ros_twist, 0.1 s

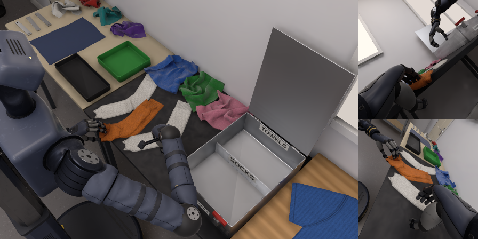R 422 -112 904, 0 0 -100, 36 93 0, 53, tips 15 13 124, 21 81 125, 4 81 125, -12 81 122, -27 82 109. L 301 173 794, 69 -38 -61, -54 30 -79, 50, tips 15 -14 124, 21 -79 125, 4 -79 125, -12 -80 122, -27 -81 109. Base. Camera -26 -738 2062, 41 46 -79, 73 -68 -1

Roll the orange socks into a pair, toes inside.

right_twist: {linear: {x: 0.000, y: 0.000, z: 0.000}, angular: {x: 0.00, y: 0.00, z: 0.00}}
right_gripper: {position: 0.053}
right_thumb: {thumb_x: 0.000, thumb_y: 0.000, thumb_z: 0.000}
right_index: {index_x: 0.000, index_y: 0.000, index_z: 0.000}
right_middle: {middle_x: 0.000, middle_y: 0.000, middle_z: 0.000}
right_ring: {ring_x: 0.000, ring_y: 0.000, ring_z: 0.000}
right_little: {little_x: 0.000, little_y: 0.000, little_z: 0.000}
left_twist: {linear: {x: 0.000, y: 0.000, z: 0.000}, angular: {x: 0.00, y: 0.00, z: 0.00}}
left_gripper: {position: 0.048}
left_thumb: {thumb_x: -0.001, thumb_y: -0.009, thumb_z: 0.000}
left_index: {index_x: -0.001, index_y: 0.020, index_z: 0.000}
left_middle: {middle_x: -0.003, middle_y: 0.011, middle_z: 0.000}
left_ring: {ring_x: 0.000, ring_y: 0.009, ring_z: 0.000}
left_little: {little_x: 0.000, little_y: 0.000, little_z: 0.000}
cmd_vel: {linear: {x: 0.000, y: 0.000}, angular: {z: 0.00}}
